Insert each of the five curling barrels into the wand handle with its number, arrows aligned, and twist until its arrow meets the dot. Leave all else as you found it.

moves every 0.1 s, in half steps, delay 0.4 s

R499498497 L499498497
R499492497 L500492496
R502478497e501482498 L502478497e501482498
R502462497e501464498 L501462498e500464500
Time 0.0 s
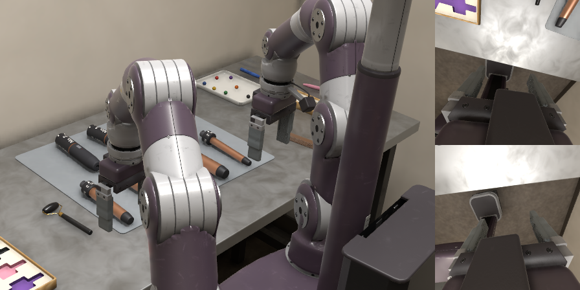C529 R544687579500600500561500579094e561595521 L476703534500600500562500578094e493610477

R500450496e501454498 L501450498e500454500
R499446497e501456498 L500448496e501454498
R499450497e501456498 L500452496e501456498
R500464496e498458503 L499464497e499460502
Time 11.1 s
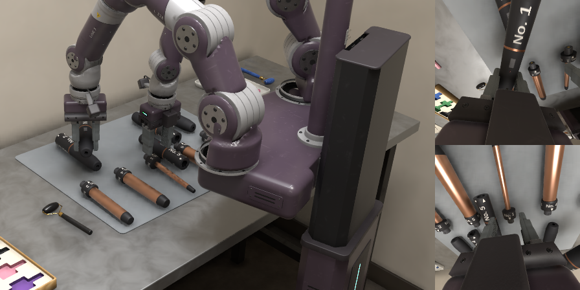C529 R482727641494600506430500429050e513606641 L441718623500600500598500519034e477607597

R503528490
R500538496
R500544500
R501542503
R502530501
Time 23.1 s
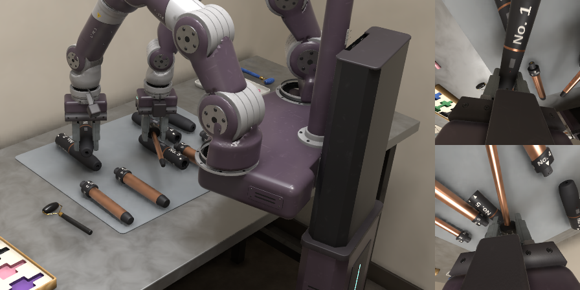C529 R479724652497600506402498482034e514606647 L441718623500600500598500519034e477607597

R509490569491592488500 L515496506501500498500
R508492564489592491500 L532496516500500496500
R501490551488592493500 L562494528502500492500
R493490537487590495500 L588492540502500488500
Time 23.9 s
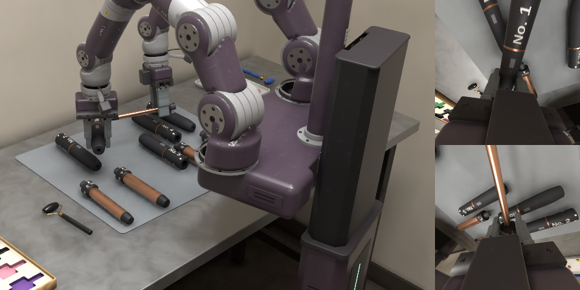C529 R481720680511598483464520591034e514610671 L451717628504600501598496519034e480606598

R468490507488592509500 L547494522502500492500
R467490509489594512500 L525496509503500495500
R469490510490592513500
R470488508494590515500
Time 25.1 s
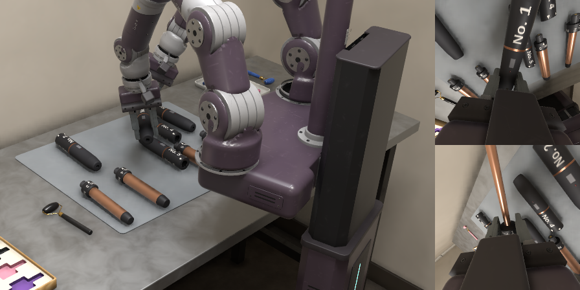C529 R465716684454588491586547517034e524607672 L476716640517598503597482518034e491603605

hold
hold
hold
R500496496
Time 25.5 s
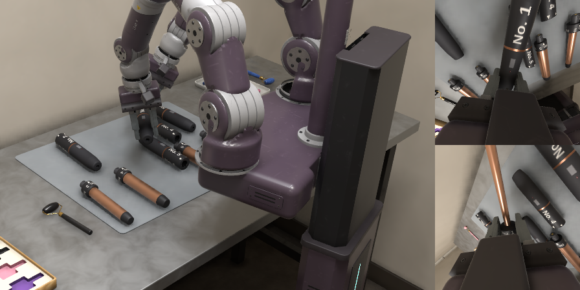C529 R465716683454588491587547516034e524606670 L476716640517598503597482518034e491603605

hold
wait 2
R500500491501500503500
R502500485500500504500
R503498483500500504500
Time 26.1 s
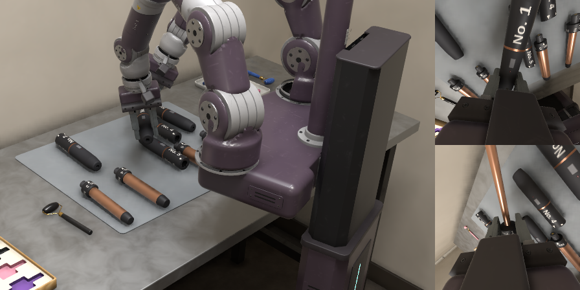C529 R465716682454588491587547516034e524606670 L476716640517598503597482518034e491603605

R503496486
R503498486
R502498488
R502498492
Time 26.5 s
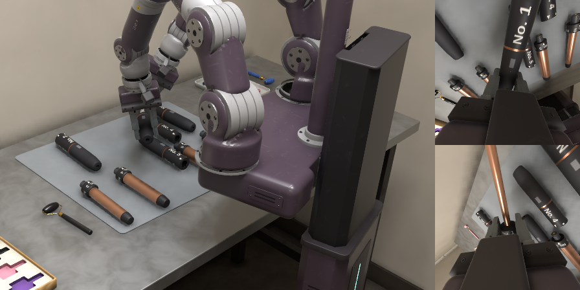C529 R465716680452587491586549516034e525607669 L476716640517598503597482518034e491603605

hold
hold
hold
hold
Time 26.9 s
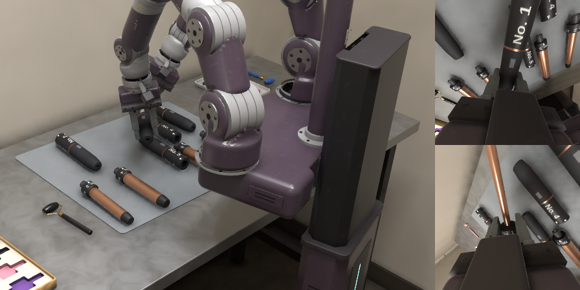C529 R466716678452587491586549516034e526607667 L476716640517598503597482518034e490603605

R502498492
R504498484
R505498482
R503498486501500498500 L501496498501500503500
R504500493500500491500 L501498498500500509500
R503500495501500482500 L498498499496500519500
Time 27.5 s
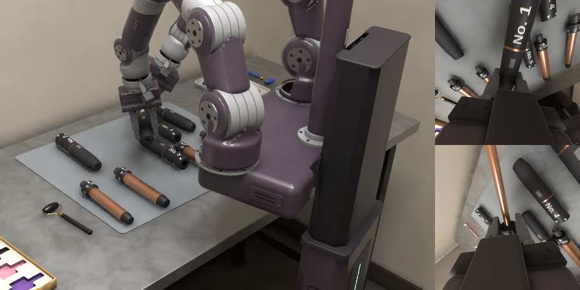C529 R466716677452587491586549516034e526607667 L476716640517598503597482518034e491603605

R502498497503500474500 L497498501495500525500
R502498497504500472500 L497498501496500528500
R503500495504502472500 L497498501496502528500
R505502496505502471500 L500496500495502529500
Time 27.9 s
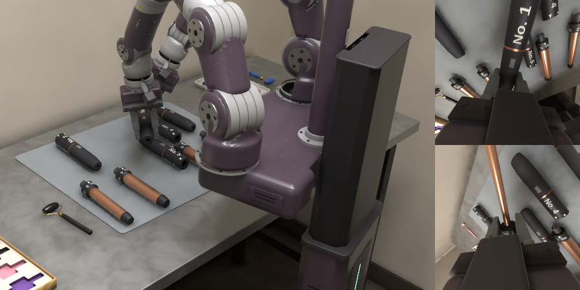C529 R467716675456589492588545517034e525606666 L476716639513599502597487519034e491603605

R505500498506502469500 L501496503496502532500
R505500498509502468500 L501496503497504535500
R505500498510502466500 L501496503497504535500
R504500500508502470500 L499496502497504530500
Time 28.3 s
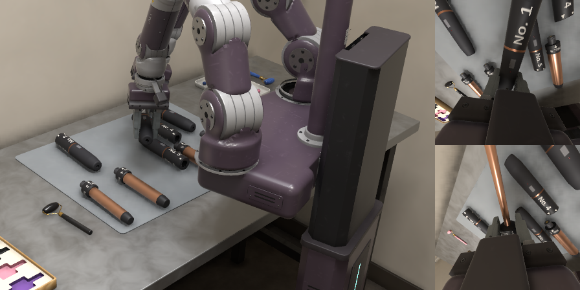C529 R467716675475597494595526519034e516601666 L475716639493600497598508519034e497601606

R503500502506502476500 L499496502498504524500
R502498505503502486500 L501496503498504515500
R501498507
L503496499
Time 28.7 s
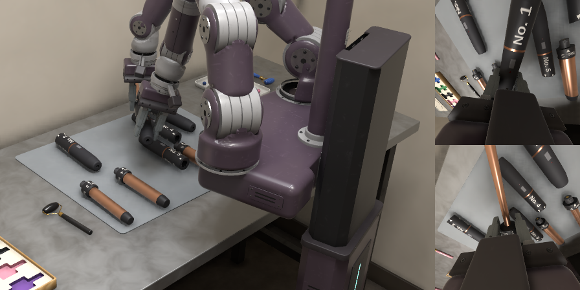C529 R468716675499600499598501520034e511605663 L475716639469595493593532519034e505602608

R500498504
hold
hold
R499498502503500499523
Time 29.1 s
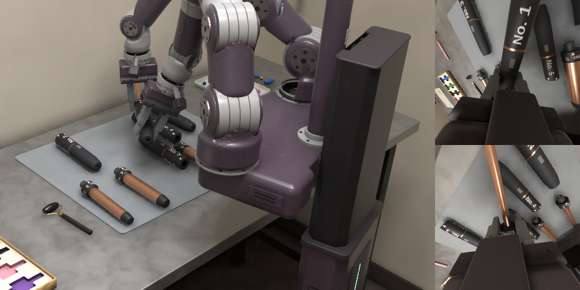C529 R468716676507600501598493519034e508608663 L474716640461592492590540518034e508604609

hold
hold
hold
hold
R502496501
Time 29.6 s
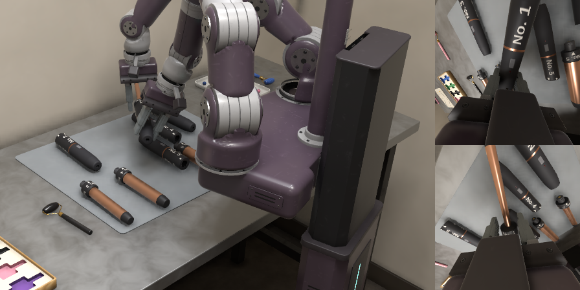C529 R468716676507600501598493519056e508608663 L474716639461592492590540517033e508604609

R500486504
R498470508499500502500
R498456515500500504500
R500444521500498504500
R509446533500490504500
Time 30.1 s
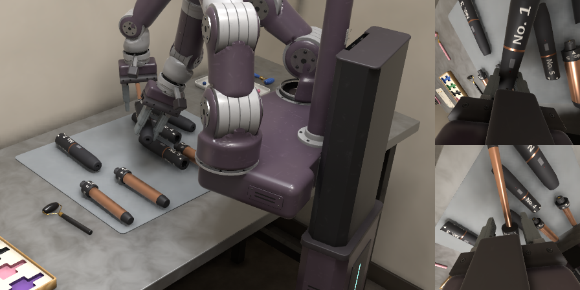C529 R468716677508600501598492519057e508608663 L474716639460591492590540517033e508604609

R526462547498476503500 L500498500503498499500
R549482564498460503500 L497502505503494495500
R569498578498446503500 L492506514503490486500
R573504578498444503500 L485508523506484476500
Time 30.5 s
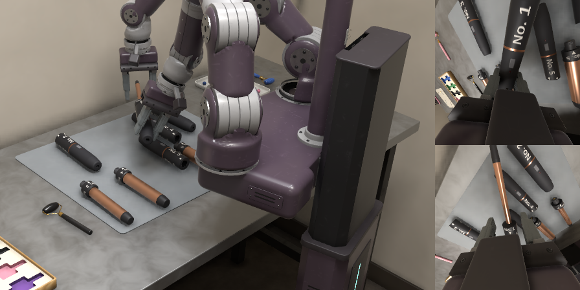C529 R467708680505600501598495519057e512604664 L474716639460592492590540517033e508604609

R566506567498450503500 L479512529510476469500
R548506545499464502500 L474516534514474467500
R524502523500480500500 L475516532516474468500
R509498508 L479516525515478474500
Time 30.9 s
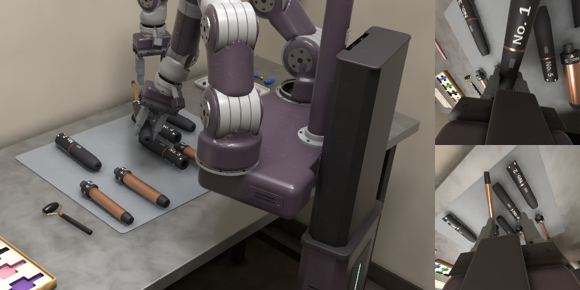C529 R476703693502600501589498545057e520599670 L473717641466594492591535521033e506605610

L486520517512484482500
R504498497503500499500 L492528509508490491500
L498538503505496496500
L501546498
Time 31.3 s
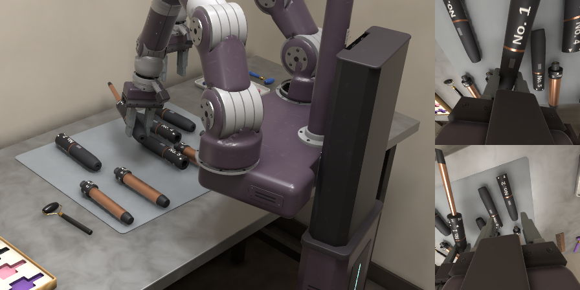C529 R486705704499600499574501567057e525597677 L469720648490599495591511539033e495608613

L502548497
L501544498
L501538498
L502528497
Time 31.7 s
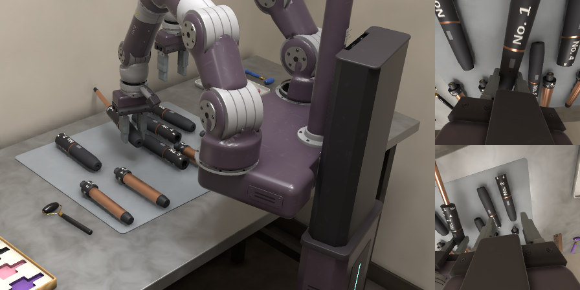C529 R487705704500600500573500568057e526597677 L466727651500600499589500546033e489614616

L501516498
L501506498
hold
hold
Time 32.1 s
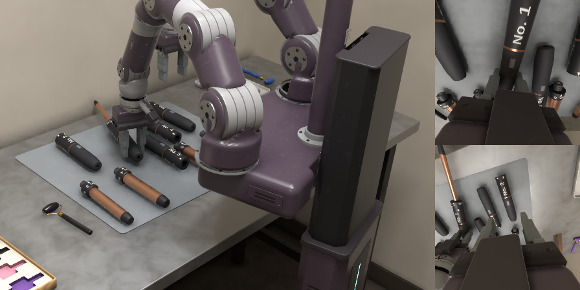C529 R487705704500600500573500568057e526597676 L466737651501600499589500546033e487621619

hold
hold
L501502498500500500522
hold
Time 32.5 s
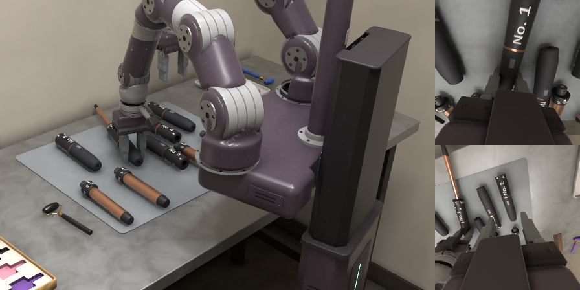C529 R487705704500600500573500568057e526597677 L466739651500600500589500546033e486623620

hold
hold
hold
hold
R496500491 L502488497
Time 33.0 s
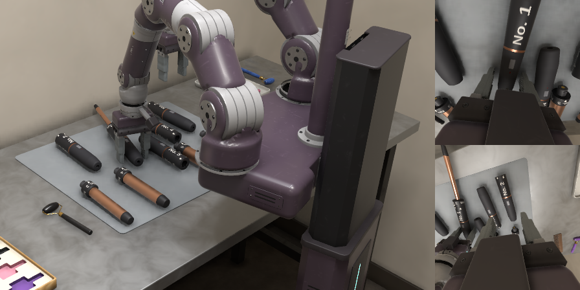C529 R487705704500600500573500568057e526597677 L466740651500600500589500546055e486623620

R488504480 L501470498
R474512460 L499448490502494501500
R455520436 L493430476502484501500
R440524414 L484432450500466500500
R431528402 L475450422498444499500
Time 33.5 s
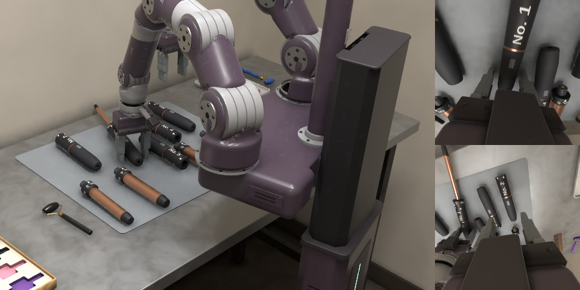C529 R486705704500600500573500568057e525597676 L467739651500600500589500546055e486623619

R428532400 L468470397498428499500
R428532400 L464480384498416499500
R429532398 L463484378498412499500
R430532399 L464486377497412501500
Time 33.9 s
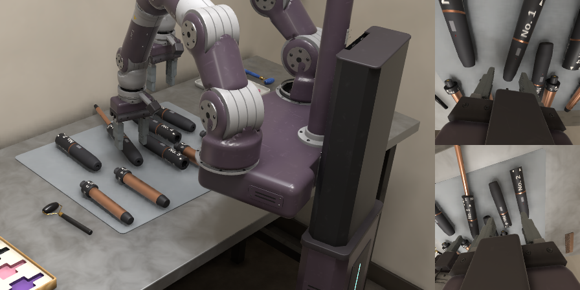C529 R478709692500600500573500568057e519600671 L465726646500600501582500557055e488612612

R429532401 L466488380497414501500
R429534401 L466486385497416501500
R432532405 L471488401497428501500
R439528413 L479492427497448501500
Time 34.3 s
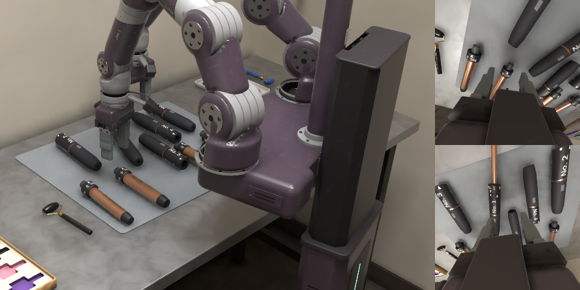C529 R462716671501600501574499568057e507608660 L457721623500600501537499593055e483604598

R451522431 L490496456497468501500
R470514456 L497498480
R486504481 L502498497
R496500495
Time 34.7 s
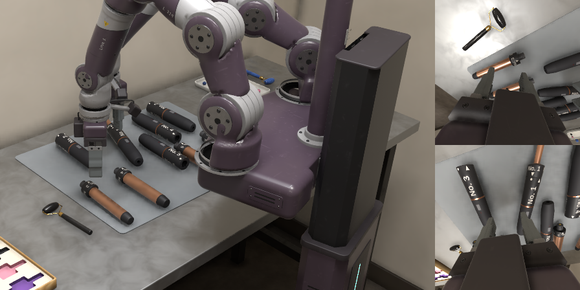C529 R447723650501600501574499568057e498620648 L449719600500600501480499598055e480600584

hold
R503498499
hold
hold
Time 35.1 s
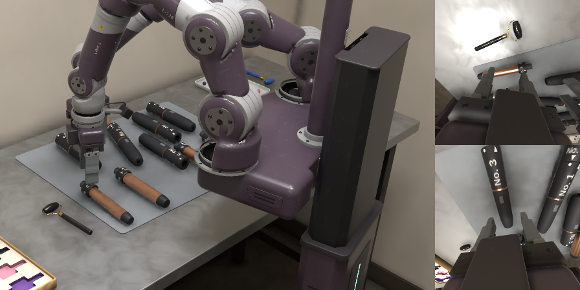C529 R440727640500600500573499568057e494627642 L448718594500600500466500594055e479600581

hold
R503498504 L503498504
R502498505
hold
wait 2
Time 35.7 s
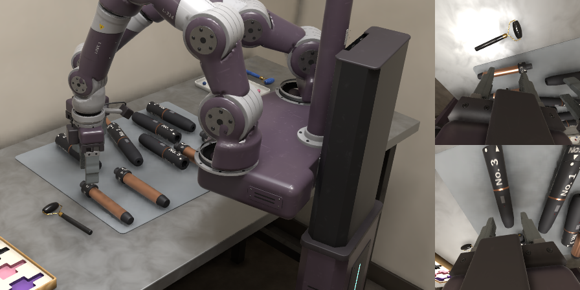C529 R439727639500600500573500568057e494627642 L448718594500600500466500594055e479600581

R502506497
R501514494
R500528496
R501538498
R503544499
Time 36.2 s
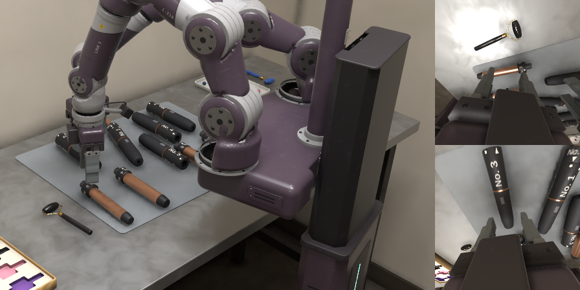C529 R439727640500600500573500568057e494628643 L448718594500600500466500594055e479600581

R503540499
R503528499
R503516502
R503506502
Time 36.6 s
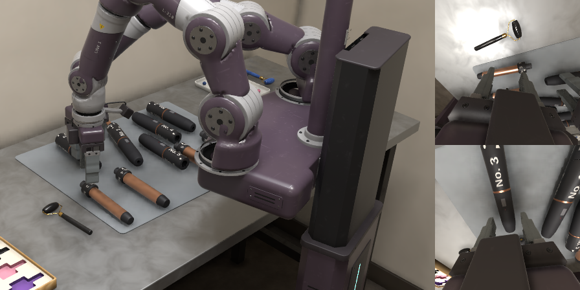C529 R439733639500600500573500568057e493632642 L448718594500600500466500594055e479600581

hold
hold
R502496501500500500460
R502498501500500500460
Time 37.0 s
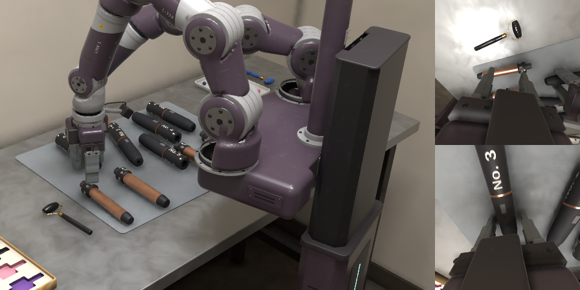C529 R439739639500600500573500568057e491637642 L448718594500600500466500594055e479600581

R503498499500500500460
hold
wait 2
R502498501500500500466
hold
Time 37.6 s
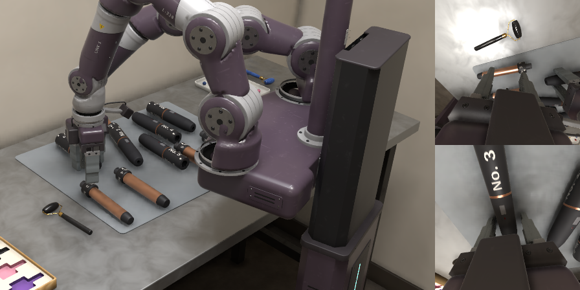C529 R439740639500600500573500568057e491637642 L448718594500600500466500594055e479600581

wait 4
R502482501
R503464502500498500500 L502498501500498500500
R515438502500490500500 L503498502500488500500
R532422504500478500500 L503500502500474500500
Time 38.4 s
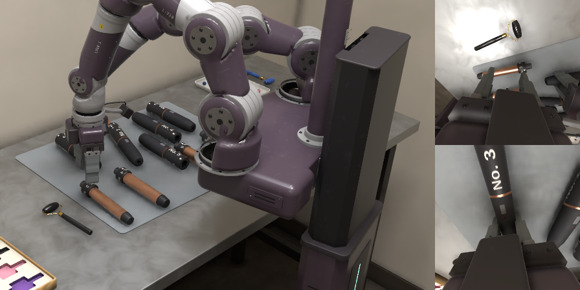C529 R439739639500600500573500568034e491637642 L448718594500600500466500594055e479600581

R561428506500458500500 L504502505500452500500
R589446509500438500500 L504502509500432500500
R612462512501420498500 L503504511500416500500
R625470515499412497500 L503504511502408501500
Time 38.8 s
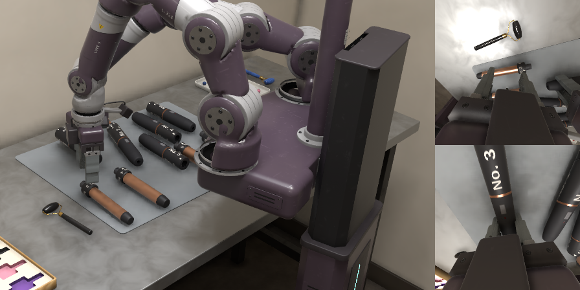C529 R440733639500600500571500570034e493631642 L447719594500600500463500593055e479600581

R626474516499410497500 L503504511502406501500
R620476515501414498500 L503504511500406500500
R600480510502430497500 L503506511500406500500
R574484507502448497500 L501506510502406501500
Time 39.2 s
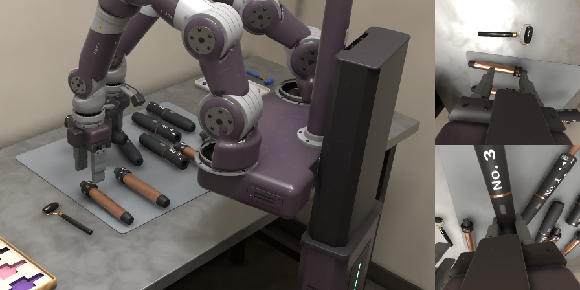C529 R456721641499600500536500593034e503612643 L448719596501600500425500567055e478601582

R541490505499470497500 L502508513501406503500
L501512519501410503500
L503520531503420502500
L504526539503436502500
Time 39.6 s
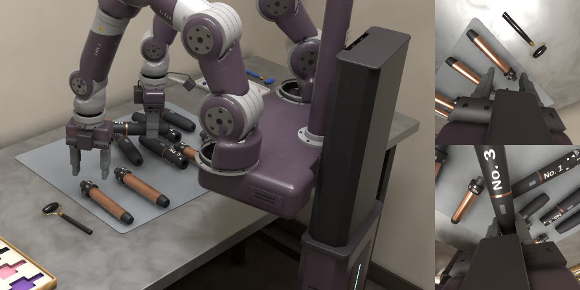C529 R480717644499600500477500597034e515599645 L448721598501600501400501503055e477602584

R503498499 L505518528503462504500
hold
hold
hold
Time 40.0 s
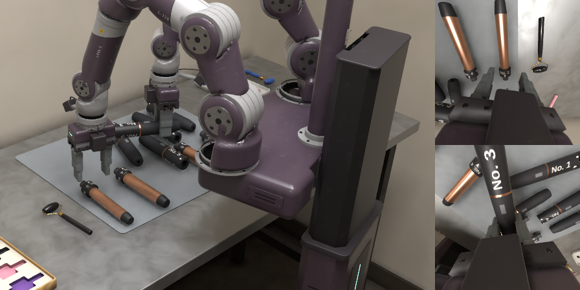C529 R485716644500600500465500594034e517597645 L448724602499600502418500442055e476605587

hold
hold
L499506497
L499514493
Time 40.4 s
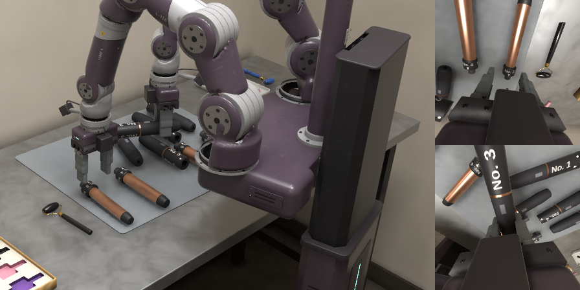C529 R485716644500600500465500594034e517597645 L448727606497600503429500429055e476606589

L499526493
L500538496
L501544498
L500542500
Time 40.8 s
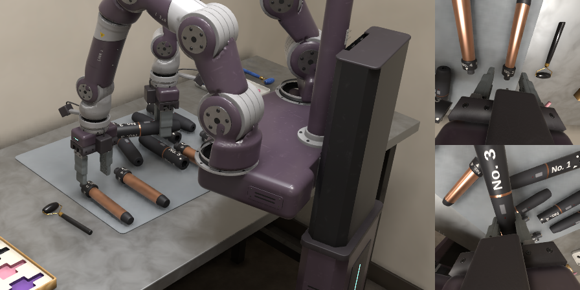C529 R485716644500600500465500594034e517597645 L448727606497600503429500429055e476607589

L502530501
L503516499
L503506499
hold
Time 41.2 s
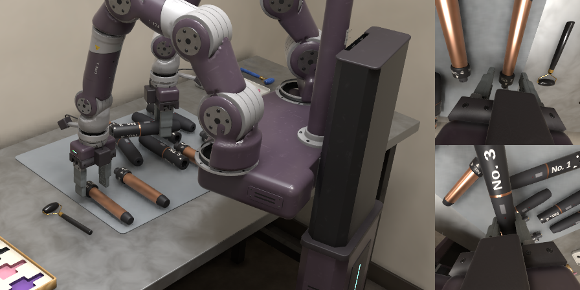C529 R485716644500600500465500594034e517597645 L448736605497600502429500430055e471613591

L502498501
hold
L502498501500500500460
L503498499500500500460
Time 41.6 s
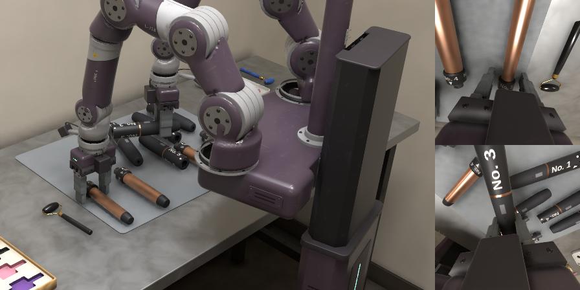C529 R485716644500600500465500594034e517597645 L447740605497600503429500429055e469617592

L503498499500500500462
hold
hold
hold
R501498498505500503500 L502482501
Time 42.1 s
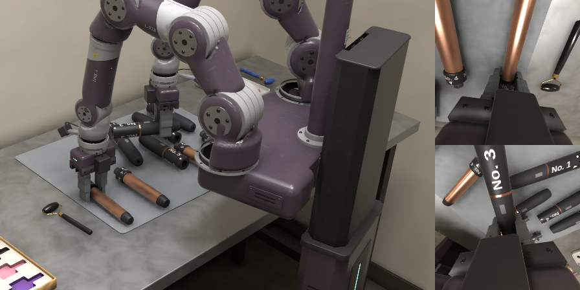C529 R485716644500600500465500594034e517597645 L447740605497600503429500429033e469617592

R499498497511500504500 L502464501
R498498492518500508500 L501440503500508500500
R495498488526500510500 L497424505499522497500
R492496486533498514500 L493434512500544496500
R490496485535498515500 L488454521500566496500
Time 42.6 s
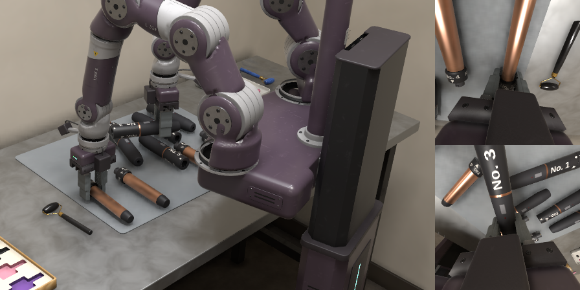C529 R485716644500600502465498594034e517597644 L447738605497600503429500429033e470616592

R489498487532500513500 L485472526500582496500
R491496491524500511500 L484480528499590493500
R496496495514500508500 L483484530498592495500
R501498498507500504500 L485482531498594495500
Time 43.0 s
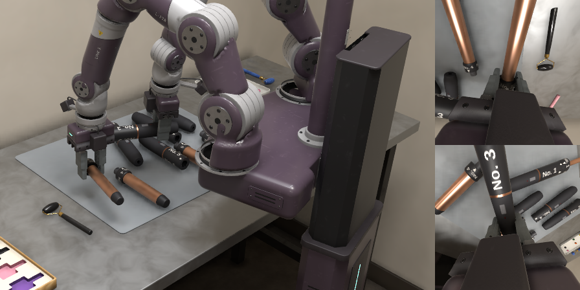C529 R483716642492597522465476591034e518598637 L446724607499600503415501448033e475606589

R503498499 L486482529497594496500
L484482528497594496500
L484482528497592496500
L485484526495590497500
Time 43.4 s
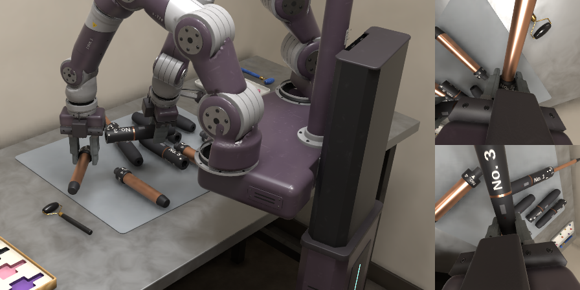C529 R481715640486592537468461586034e518601629 L443720613505600501401504511033e475606591

L493486526496578500500
L505488524497560501500
L514490519497536501500
L523494513498518499500
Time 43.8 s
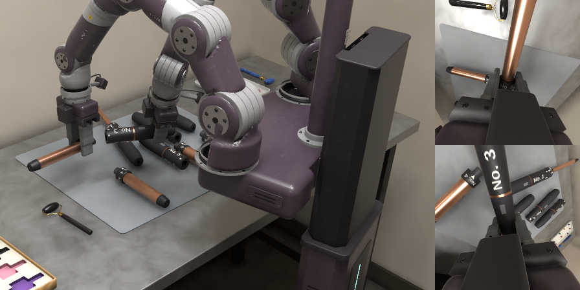C529 R482715640486592537468460586034e518601628 L439717619506600495431508572033e474608595

L517496507
hold
hold
hold
